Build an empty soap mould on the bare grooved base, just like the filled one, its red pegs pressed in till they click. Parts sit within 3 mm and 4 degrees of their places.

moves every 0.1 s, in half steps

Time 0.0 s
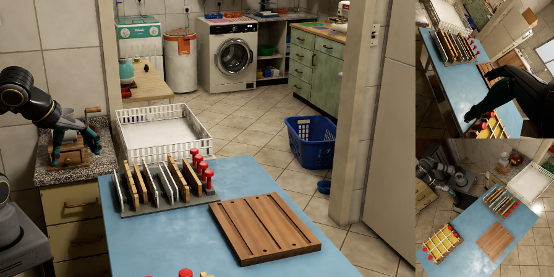C523 R423607483500600500575500566080t513490603i520589604m505590605e342604475

R501500502
hold
Ri501500500
Rm501500500
Ri502500500m502500500
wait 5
B502496496
B506487485
B511474470
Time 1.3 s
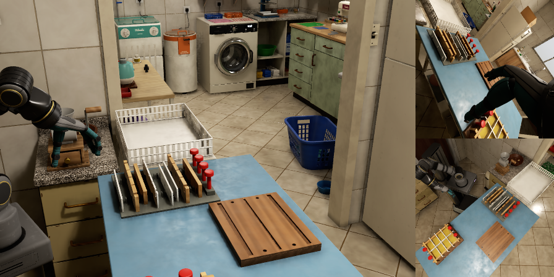C523 R425607479501600500577500564080t513490603i520589604m505590605e343604474

B516461456
B519449444
B522442435
B523438430
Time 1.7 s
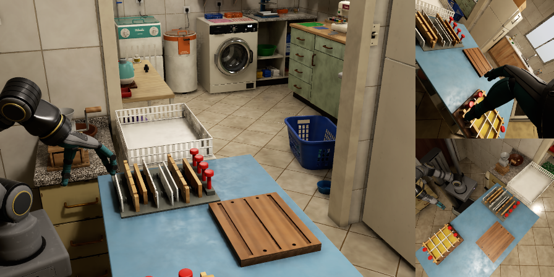C523 R439607454500600500586500551080t513490603i520589604m505590605e355604463

B523438430
B522441434
B520448442
B517459453
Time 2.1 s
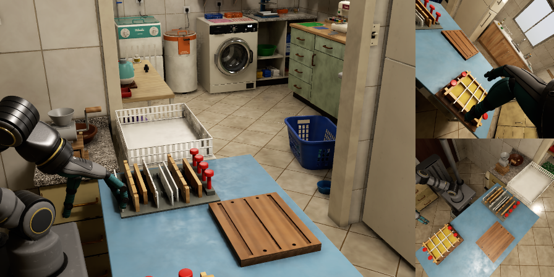C523 R448608424500600500594500535080t513490603i520589604m505590605e367604448

B512471467
B506485483
hold
hold
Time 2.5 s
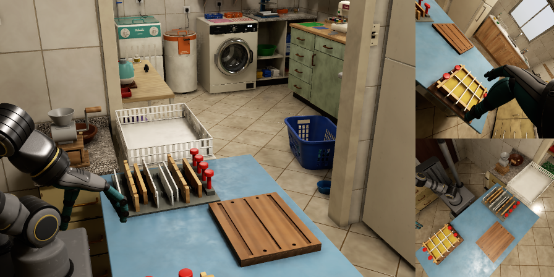C523 R449607417500600500595500531080t513490603i520589604m505590605e371604442

hold
R504500500
hold
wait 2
R503494501e500494500
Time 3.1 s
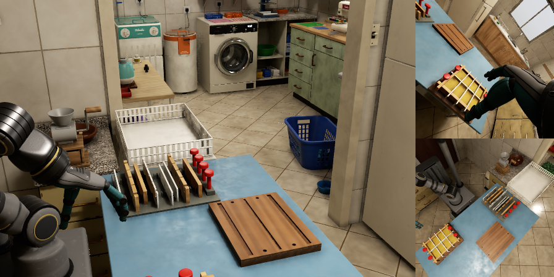C523 R449607417500600500595500531080t513490603i520589604m505590605e371604442

R503480501e500480500
R503460501e500462500
R503444501e503448501
R503434501e507442501
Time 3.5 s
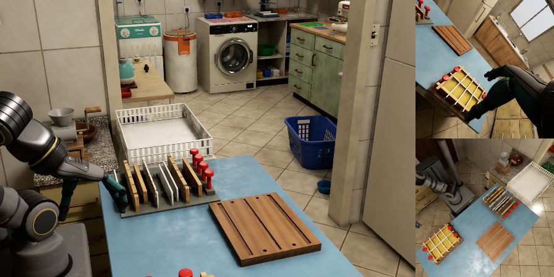C523 R449602417500600500595500531080t513490603i520589604m505590605e371598442

R503438501e504444500
R503444501e502446499
R503456501e493450499
R503472501e491464500
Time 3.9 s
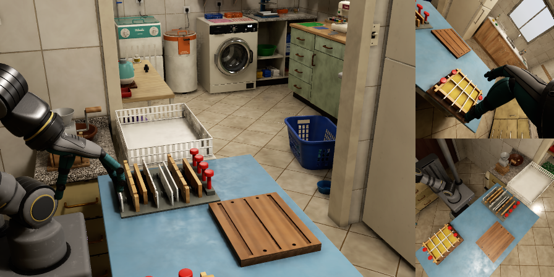C523 R449592417500600500595500531080t513490603i520589604m505590605e372589442

R503488501
hold
hold
hold
hold
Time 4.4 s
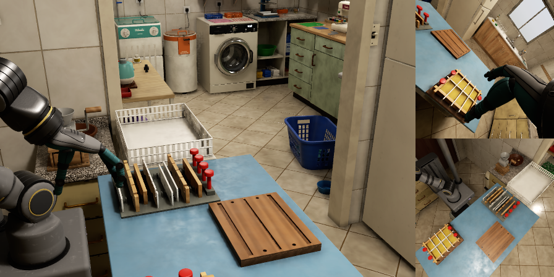C523 R449590417500600500595500531080t513490603i520589604m505590605e371586442

hold
Re502484521
Re503470537
Re508460550
R514506522t500505501i500492501m500494500e501466549
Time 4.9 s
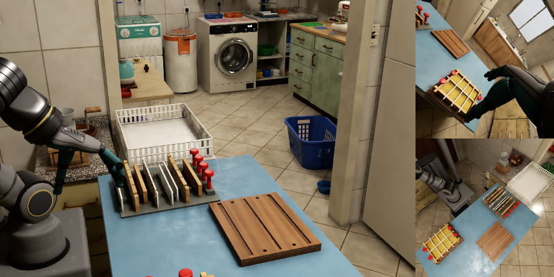C523 R449590417500600500595500531080t513490603i520589604m505590605e371583447

R532520558t500511501i500486501m500489500
R551534593t500512501i500486501m500488500
R559542613502500499500t500513500i500489500m500488500
R560544620501500497500t500511500i500489500m500488500
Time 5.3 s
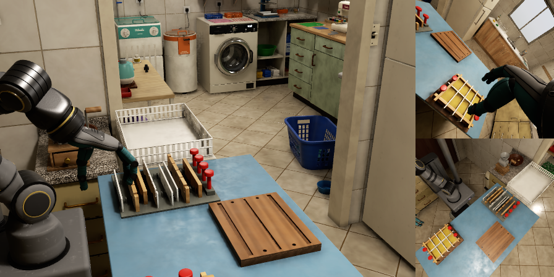C523 R456595429500600500595500531060t513502605i520574606m505577605e369579454

R559544621t500512500i500489500m500488500
R556544620t500512500i500489500m500488500
R552544622t500511500m500488500
R550544621501500497500t500510500i500494500m500495500
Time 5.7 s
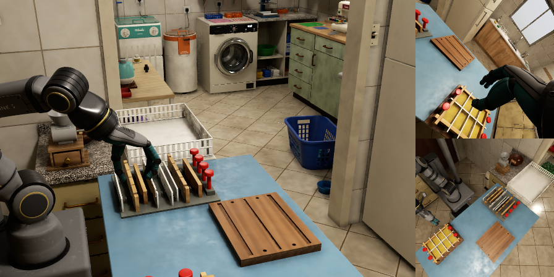C523 R465603450501600500595499530033t513516605i520561606m505562605e368577459

R547544620t500503500i500496500m500495500
R545544616t500503500m500497500
R542546616t500504499i500496499m500496499
R539544617503500496500t501515496i499492498m500492497
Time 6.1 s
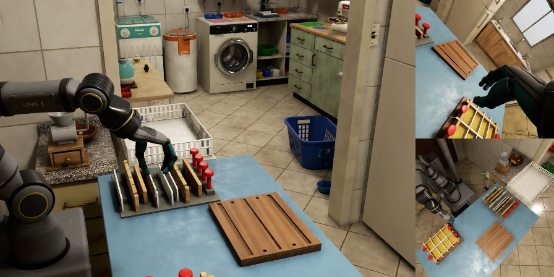C523 R472610470502600500595498530023t513521605i520557605m505557605e370575463

R536544617t500501500i501500500m500499500
R532544617i500502501
R531544615
R528544614i500502500
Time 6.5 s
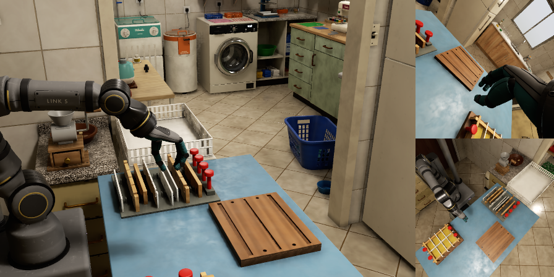C523 R477618490503600500595497530020t513523604i520556606m505556605e374572467

R525544613501500497500m500501500
R521544613
R518546612
R516544612
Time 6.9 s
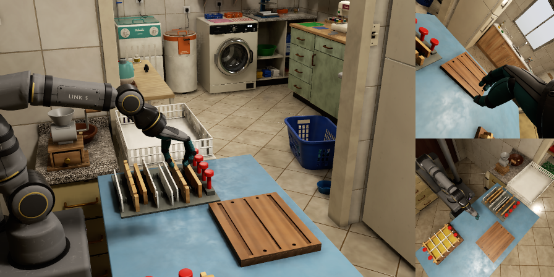C523 R481626510504600500595496530022t513522605i520557605m505557605e381569474

R513544611503500496500
R511544612
R507544609
R506544610
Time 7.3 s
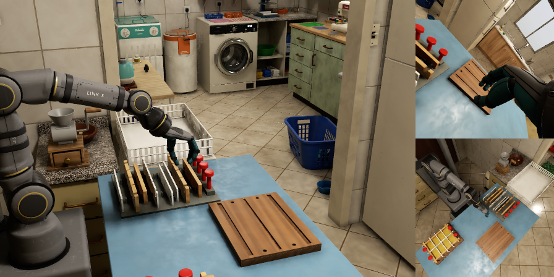C523 R482634529505600501595495530022t513522605i520557605m505557605e390568481

R503544609
R498546609
R496544608503500496500
R492544606
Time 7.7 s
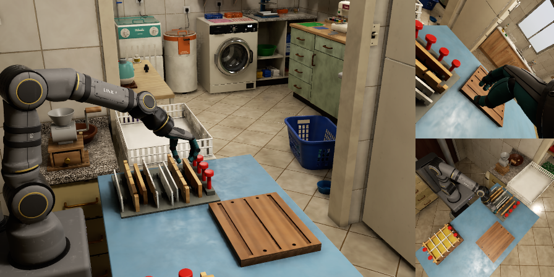C523 R482641548505600501595495530022t513522605i520557605m505557605e400568489

R489544605
R488544606
R485544605
R482544604
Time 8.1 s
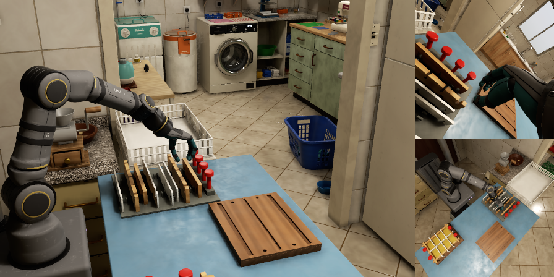C523 R479649567506600501595494530022t513522605i520557605m505557605e409572498

R480544603501500497500e528532571
R476548601
R474552597503500496500
R477558582
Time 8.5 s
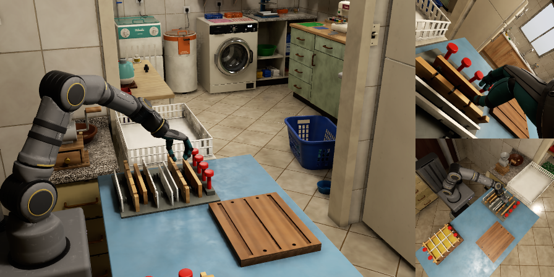C523 R475657584507600501595493529022t513522605i520557605m505557605e413578511

R485560558
R492550531
R495530512
hold
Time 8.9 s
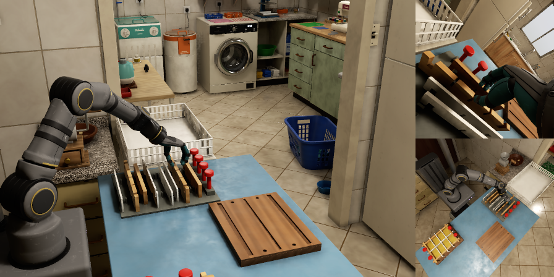C523 R472666592508600502595492529022t513522605i520557605m505557605e415583519

hold
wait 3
R503498496
R504498495
hold
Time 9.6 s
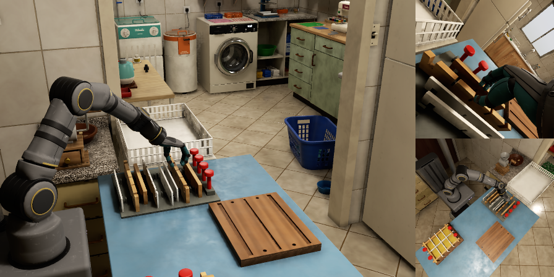C523 R472667592508600502595492529022t513522605i520557605m505557605e415583519

hold
hold
R500514496
R501530493
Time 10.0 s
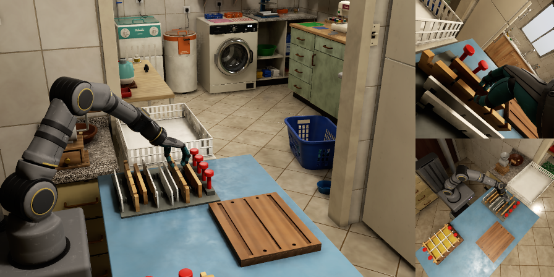C523 R473668592508600502595491529022t513522605i520557605m505557605e415583519

R501538493
R503534496
R504520498
hold
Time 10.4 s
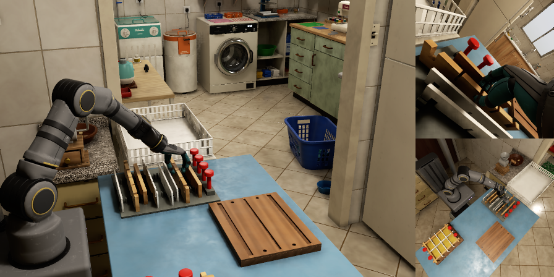C523 R473673591508600502595492529022t513522605i520557605m505557605e416585521

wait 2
Rt500503500i500498500m500497500
Rt500505500i500495500m500495500
Rt500505500
Rt500505500i500495500m500495500
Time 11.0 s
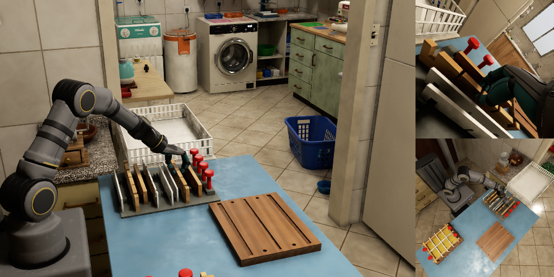C523 R473673591508600502595492529014t513526605i520553605m505553605e416585521

Rt500505500i500495500m500495500
Rt500505500i500495500m500495500
Rt500500499i500495500m500500499
Rt500504498i500499499m500499499
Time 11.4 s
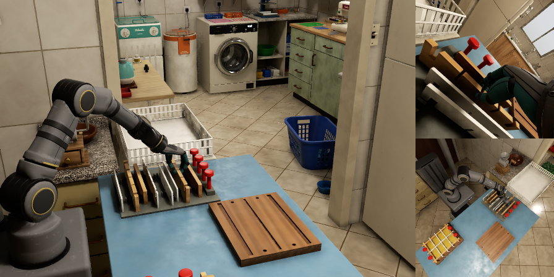C523 R473673591508600502595492529009t513528605i520549606m505549606e416585521

R501498497t500506498i499499499m500498499
R501484497
R499464498
R500434500
